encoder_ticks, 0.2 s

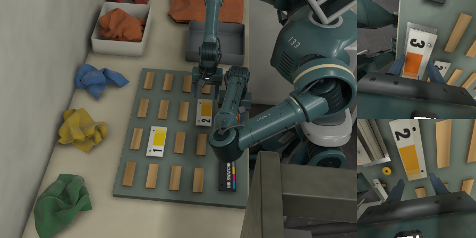R joints 93 30 -119 114 -99 65 -2, 365 -102 66, 0 -1 -100, 100 -4 0, 66. L joints 68 24 -94 127 66 -92 9, 273 41 85, 1 0 -100, 100 -7 1, 57. Torso joints 427. Base. Camera 439 1241 1334, 1 -69 -72, -100 -4 2
3106,2387,697,3350,919,2783,2030,66,2818,2321,982,3488,2794,997,2147,57,427,0,0,2048

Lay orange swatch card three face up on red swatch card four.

3106,2387,697,3350,919,2783,2030,66,2818,2322,981,3486,2794,999,2143,52,427,0,0,2048
